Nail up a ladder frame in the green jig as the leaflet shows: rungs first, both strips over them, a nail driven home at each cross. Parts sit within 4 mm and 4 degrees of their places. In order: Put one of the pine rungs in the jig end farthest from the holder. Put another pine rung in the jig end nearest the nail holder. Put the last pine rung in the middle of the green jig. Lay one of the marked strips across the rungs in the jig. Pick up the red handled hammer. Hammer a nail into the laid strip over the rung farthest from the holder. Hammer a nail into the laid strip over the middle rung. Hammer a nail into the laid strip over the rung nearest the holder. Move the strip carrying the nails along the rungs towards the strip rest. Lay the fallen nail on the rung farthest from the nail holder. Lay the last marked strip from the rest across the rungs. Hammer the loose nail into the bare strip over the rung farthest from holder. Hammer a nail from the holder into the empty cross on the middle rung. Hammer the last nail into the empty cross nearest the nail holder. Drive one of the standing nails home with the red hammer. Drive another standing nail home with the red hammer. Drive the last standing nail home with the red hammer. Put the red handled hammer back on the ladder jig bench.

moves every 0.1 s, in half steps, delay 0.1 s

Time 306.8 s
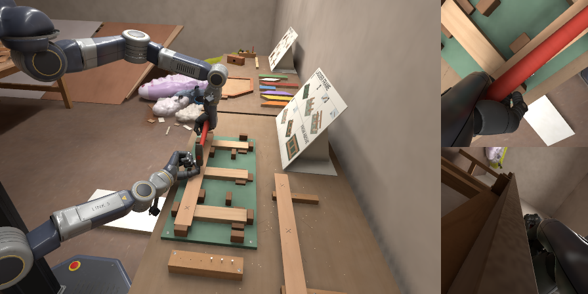C533 R487633423592509538463494593000t517540606i519551608m507544566r490542559l478541554e396619325 L477626468423562513438422505000t535435602i521458563m505460564r490464560l478466558e428552481

Rt501504498i501496498 L496462502490500496500i500499497m500499498e492488506
Rt501503498i501497498l500500499 L496652516549500495500e524544481
Rl501500500 L497536500509500503500e504514496
Rt500503498 L501320479439502503500e482452513
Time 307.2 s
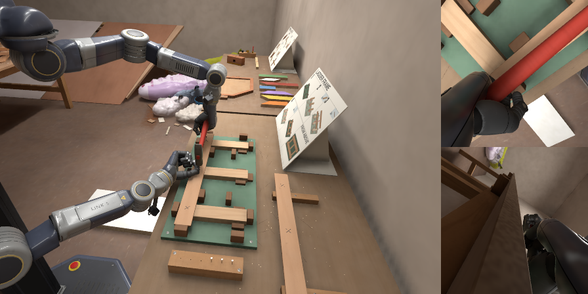C533 R487633423592509538463494593000t518540606i520551608m507544566r490542559l478541553e396619325 L477626468423562513438422505000t535435602i520458563m505459564r490464560l478466558e427551481

Rt500504498 L494320486442502500500
Ri500496498m500500499r500500499l500500499 L491424492i500499497m500500498
Rt500503499i500497499 L494488497492500500500
Rm499500500
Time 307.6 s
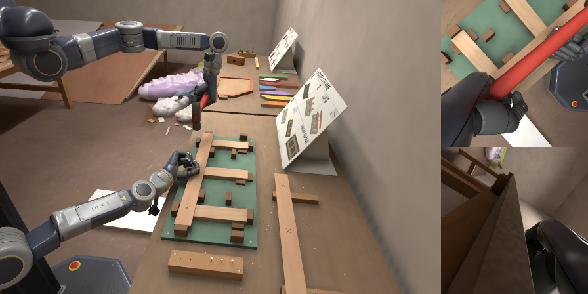C533 R487633423592509538463494593000t518540606i519551608m507544566r490542558l479541553e396619325 L476599466423563495438426528000t535435602i520458564m505459564r490463560l478466557e424544483

Rm500500501r500500501l500500501 L500496497
hold
hold
Lr500493492
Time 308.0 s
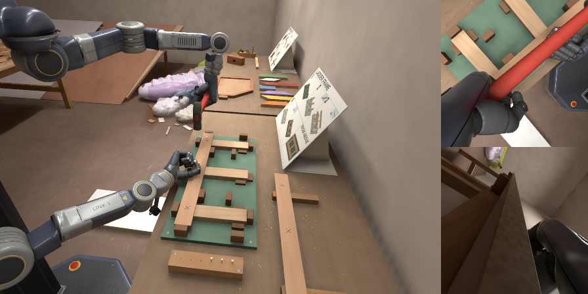C533 R487633423592509538463494593000t518540607i519551608m507544566r490542559l478541554e396619325 L477599466422563495439426528000t535435602i520458564m505459564r490463560l478466557e424544483

Lm500500497
hold
L501496493499500499500
L504506490501500499500
L500612508538498498500e510528496
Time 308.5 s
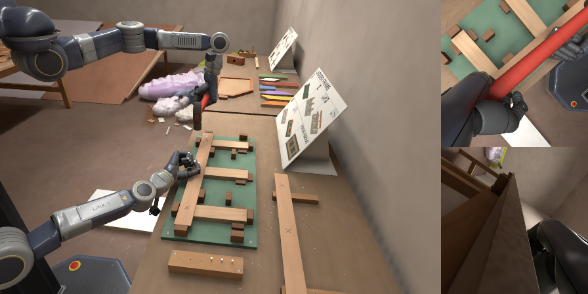C533 R487633423592509538463494593000t518540607i519551608m507544566r490542559l478541554e396619325 L477599465422563495439426528000t535435602i520458564m505460564r490463560l478466557e424544483

L492728531578498494500e521560484
L493588513528502497500e506526497
L504352476448502500500i501498498r499493493e483464512
L498422490477500498500e489478509
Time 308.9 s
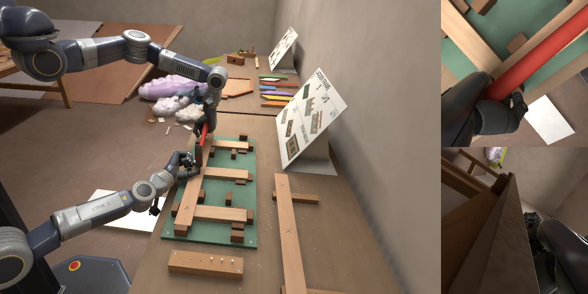C533 R487633423592509538463494593000t517540607i519551608m507544566r490542559l478541554e396619325 L477623468423562512438422506000t535435602i520458563m505460563r491463560l478466558e427551481

L491638519546502492500e514542488
L493578510523500499500m500498499e511526494
L506354473448502503500i500499498e493462507
Rt500503498 L501424490477500498500e492476509
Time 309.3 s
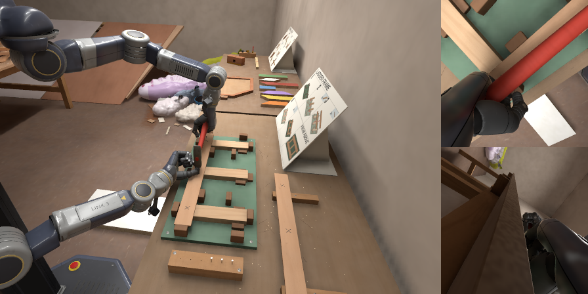C533 R487633423592509538463494593000t518540607i519551608m507544566r490542559l478541554e396619325 L477623468423563512438422507000t535435602i521458564m505460564r490463560l478466558e427551481

L491638519546502492500i499500497r499493492e518542487
L490576510523500499500e511528494
L506344473444502504500e487462507
L501310470438504501500m500499499e486450509
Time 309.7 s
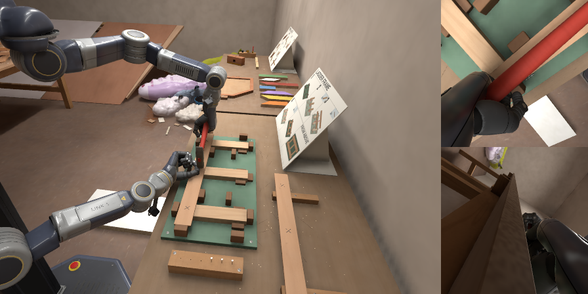C533 R487633423592509538463494593000t518540606i519551609m507544566r490542559l478541554e396619325 L477623469423563511437422506000t535435602i520458564m505459564r490463560l478466558e427551481

L497406480466504498500
Li500499497m500499498
L500496497
L499496499497500500500
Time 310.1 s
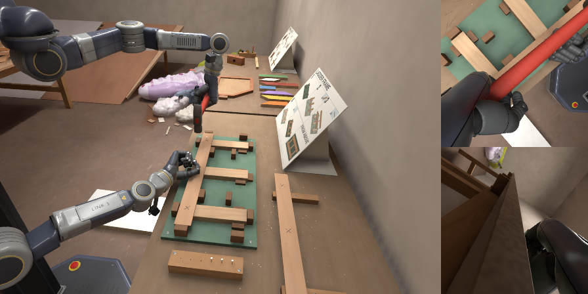C533 R487633423592509538463494593000t518540607i519551609m507544566r490542559l478541554e396619325 L477599464423563495438426527000t535435602i520458564m505459565r490463560l478466557e425544482

hold
L497494497i500500496
hold
Lm500500498
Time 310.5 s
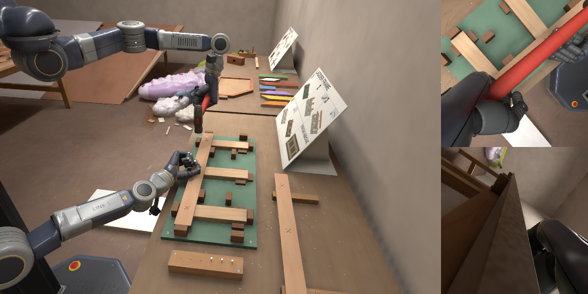C533 R487633423592509538463494593000t518540607i519551609m507544566r490542559l478541554e396619325 L477599464422563496439426527000t535435602i520458564m505459564r490463560l478466557e425544482

hold
R499492499 L507488501i501500496
R499480499 L526474508
R497478497 L537468510494500500500
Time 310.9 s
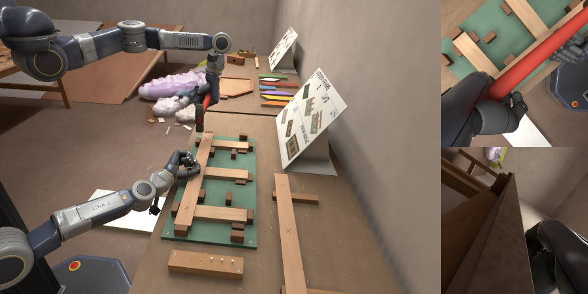C533 R487632423592509538463494593000t518540607i519551609m507544566r490542559l478541554e396619325 L479598465422563496439426527000t535435602i521458564m505460564r490463560l478466557e426544482

L536470509
L524478507i500499496m500499497l499493491
hold
hold
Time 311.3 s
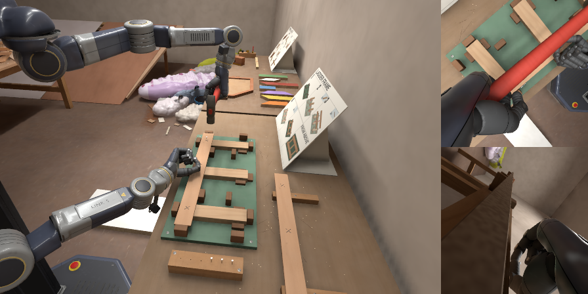C533 R487630423592509538463494593000t518540607i519551609m507544566r490542559l478541554e397619323 L487593467422562495439425528000t535435602i521458564m505460564r490463560l478466557e434542475

Li499499496m500499498
Ll500493490
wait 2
R500498497
hold
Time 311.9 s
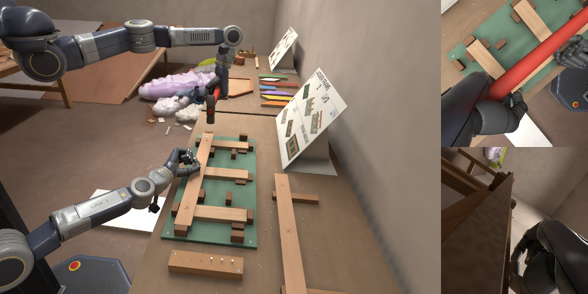C533 R487630423592509538463494593000t518540607i519551609m507544566r490542559l478541554e397619323 L486593467422562495439425528000t535435602i520458564m505460564r490463560l478466557e434542475

R500498497 Lr499494491
Li500499496
hold
Rt500503499i501496497 L497512497501500499500
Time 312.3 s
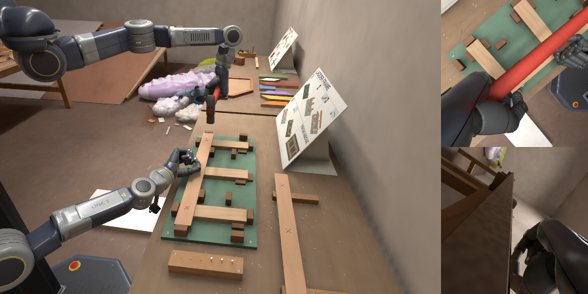C533 R487630423592509538463494593000t518540607i519551609m507544566r490542559l478541554e397619324 L486593467422562495439425528000t535435602i520458564m505460564r490463560l478466557e434542475

L498590493528500497500e500522503
L497676489556500496500e506552494
L497684486559502496500i501499496r499493492e518558481
L498528493507502496500e503510500
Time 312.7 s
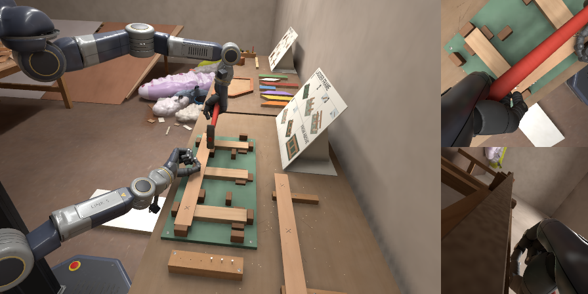C533 R487630423592509538463494593000t517539607i519551608m507544566r490542559l478541554e397619324 L486613467422562510439422509000t535435602i520458564m505460564r490463560l478466557e435547474

L499352501448500500500e482460516
L496294510431500500500i500499496e494444506
L494370503450502500500
L497456497
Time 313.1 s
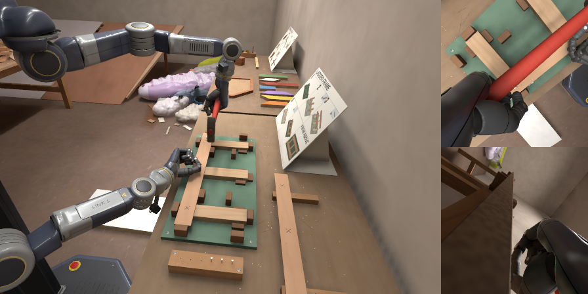C533 R487630423592509538463494593000t517539607i519551608m507544566r490542559l478541554e397619324 L486598467422562500439424523000t535435602i521458563m505460564r490463560l478466557e434543475

L498494496
hold
hold
hold
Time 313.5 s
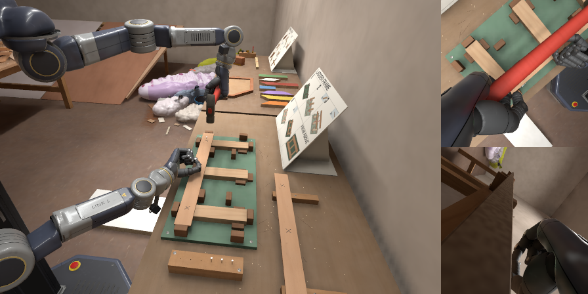C533 R488630423592509538463494593000t517539607i519551608m507544566r490542559l478541554e397619324 L487593467421562495440425529000t535435602i521458563m505460564r490463560l478466557e435542474

Lm500498498
Li499499497
R499498499 Lr500493492
Re496500510
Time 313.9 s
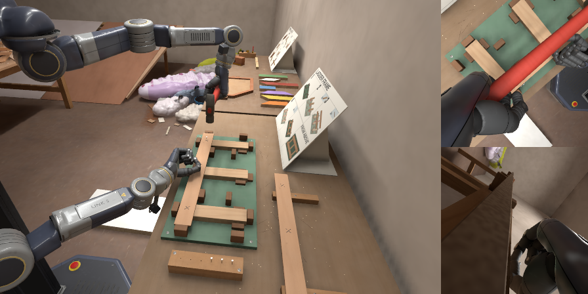C533 R487630423592509538463494593000t517539607i519551608m507544566r490542559l478541554e397619324 L486593467421561495440425529000t535435602i521458563m505459564r490463560l478466557e435541474

hold
Re488502516 Lm500499498
Li500499497
R496498499e489500514 Lr499493492
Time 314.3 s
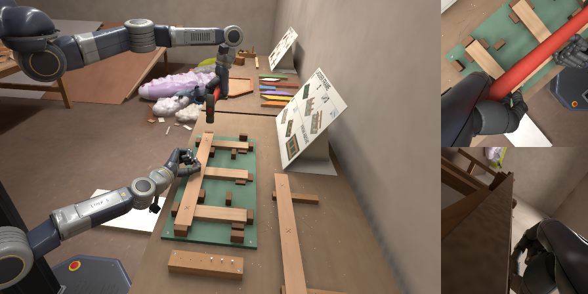C533 R488630423592509538463494593000t517539607i519551608m507544566r490542559l478541554e395619326 L486593467421561495440425529000t535435602i520458564m505459564r490463560l478466557e435541474

R490498496496498504500e492502503
R476500496492498509500e498502484
R472500492490500513500t501504498
R472498492490500513500 Lm500499497
